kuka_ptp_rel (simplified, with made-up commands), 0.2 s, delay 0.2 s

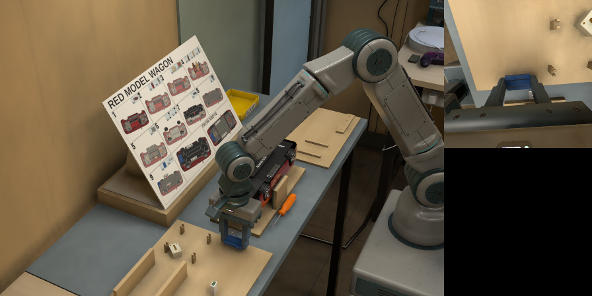R joints -27 26 19 105 -11 51 -39, 423 328 32, 1 0 -100, 100 1 1, 43. Torso joints 368. Camera -48 1219 983, 40 -72 -57, -88 -48 -2

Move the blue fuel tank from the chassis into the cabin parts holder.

PTP_REL {A1 -0.06, A2 0.15, A3 -0.03, A4 0.02, A5 -0.07, A6 -0.16, A7 0.08}
GRIP(33.1)
